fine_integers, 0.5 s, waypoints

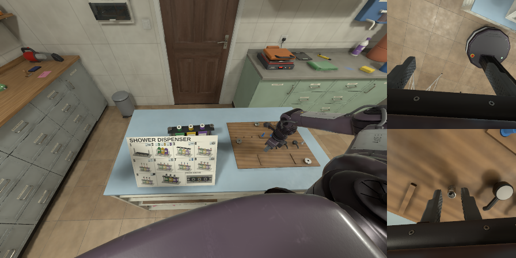R 369 -587 41, -1 1 -100, 34 -94 -1, 29. L 326 482 458, 0 0 -100, 0 -100 0, 110. Base. Head -17 52. Camera 126 -23 753, 59 -18 -79, -30 -95 0
36908,-58671,4146,-30859,-5424,119,2890,32564,48221,45794,31412,-7,-30,11000,0,0,0,-3040,9060

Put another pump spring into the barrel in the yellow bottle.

36874,-58618,3506,-30910,-5202,91,0,32552,48228,45796,31399,-7,-33,11000,-2,-14,2,-3013,9058
